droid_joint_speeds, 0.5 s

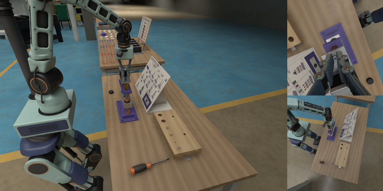R joints 21 9 40 116 -7 58 123, 404 111 287, 0 0 -100, -98 18 0, 10. Torso joints 359. Base. Camera 278 -740 699, 22 82 -53, 96 -26 0

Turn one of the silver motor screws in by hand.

[0.00, 0.00, 0.00, 0.00, 0.01, 0.00, 0.00, 0.86, 0.000, 0.000, 0.000, 0.000]
